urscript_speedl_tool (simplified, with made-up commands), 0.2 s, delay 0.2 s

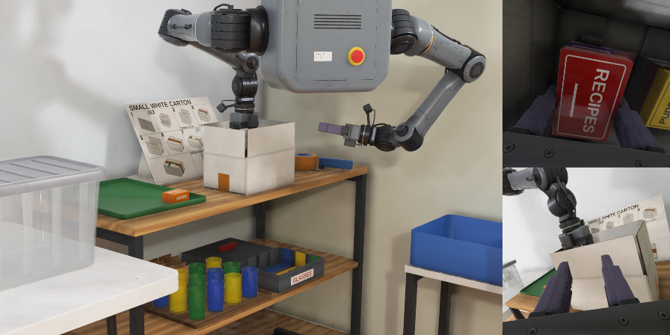R 239 339 2515, -97 -14 20, 17 16 97, 40. L -18 416 2524, 0 100 0, 63 -1 78, 70. Base. Camera 551, 0 19 98, 100 -1 0

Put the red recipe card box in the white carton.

right: speedl(in_tool([0.000, 0.000, 0.000, 0.00, 0.00, 0.00]), a=5)
right: rq_move(146)
left: speedl(in_tool([0.000, 0.001, 0.071, 0.03, -0.02, 0.00]), a=5)
left: rq_move(25)
set_base([0.000, 0.000, 0.00])
